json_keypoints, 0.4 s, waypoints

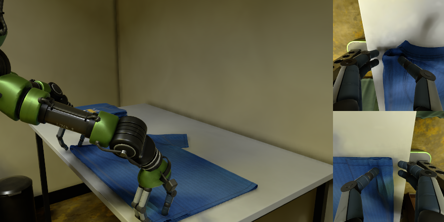R 317 -310 30, 0 0 -100, -99 -10 0, 41, tips 0 -30 145, 12 29 146, -12 28 147. L 297 329 30, 0 0 -100, 100 -7 0, 41, tips 0 30 146, 12 -29 147, -12 -29 147. Base. Camera -39 -904 475, 53 81 -24, 83 -55 -1
{"right": {"points": [316.9, -310.0, 149.5, 347.7, -307.0, 29.6, 286.7, -313.3, 29.4], "thumb": [0.0, -29.9, 145.3], "index": [11.5, 28.6, 146.5], "middle": [-11.5, 28.5, 146.8]}, "left": {"points": [297.2, 328.8, 149.7, 327.9, 326.5, 29.8, 267.0, 330.7, 29.7], "thumb": [0.0, 29.6, 145.5], "index": [11.5, -28.6, 146.7], "middle": [-11.5, -28.5, 146.6]}, "base": [0.0, 0.0, 0.000]}

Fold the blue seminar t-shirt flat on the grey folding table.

{"right": {"points": [315.2, -310.2, 150.7, 345.7, -307.5, 30.8, 285.6, -313.8, 30.6], "thumb": [0.0, -29.2, 145.3], "index": [11.5, 27.8, 146.3], "middle": [-11.5, 28.3, 146.9]}, "left": {"points": [295.7, 328.8, 150.5, 326.0, 326.5, 30.6, 265.8, 330.7, 30.5], "thumb": [0.0, 29.1, 145.6], "index": [11.5, -28.5, 146.7], "middle": [-11.5, -27.7, 146.7]}}
